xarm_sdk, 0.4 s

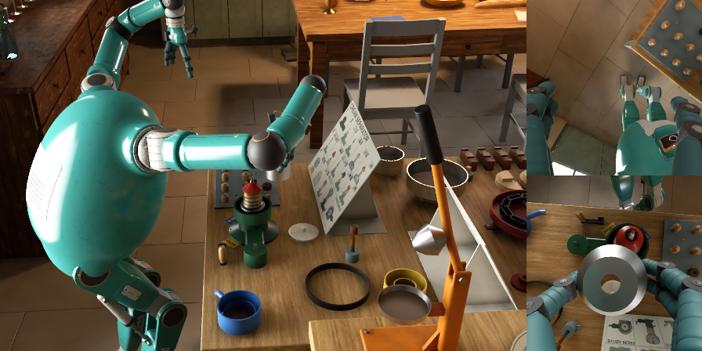R 374 -337 1006, -37 18 -91, 41 91 1, 63, tips 0 -43 145, 12 36 147, -12 37 146. L 375 229 1115, 0 0 -100, 0 -100 0, 126, tips 0 75 145, 12 -74 147, -12 -74 147. Base. Camera -537 -1581 1871, 49 71 -51, 82 -58 -2
right.set_servo_cartesian([374.0, -337.5, 1005.7, 179.3, -24.6, 155.8])
right.set_gripper_position(422)
right.move_thumb(0.0, -43.0, 145.3)
right.move_index(11.5, 36.0, 146.6)
right.move_middle(-11.5, 37.3, 146.5)
left.set_servo_cartesian([375.1, 228.9, 1114.5, 179.9, -0.1, 0.0])
left.set_gripper_position(850)
left.move_thumb(0.0, 75.1, 145.4)
left.move_index(11.5, -74.0, 146.5)
left.move_middle(-11.5, -74.1, 146.5)
base.move(0.0, 0.0, 0.0)

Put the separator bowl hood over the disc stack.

right.set_servo_cartesian([330.4, -281.5, 1005.1, 179.2, -25.0, 170.3])
right.set_gripper_position(324)
right.move_thumb(0.0, -21.5, 141.4)
right.move_index(11.5, 17.5, 142.8)
right.move_middle(-11.5, 21.7, 143.7)
left.set_servo_cartesian([375.0, 229.4, 1114.3, 179.9, -0.1, 0.0])
base.move(0.0, 0.1, 0.0)
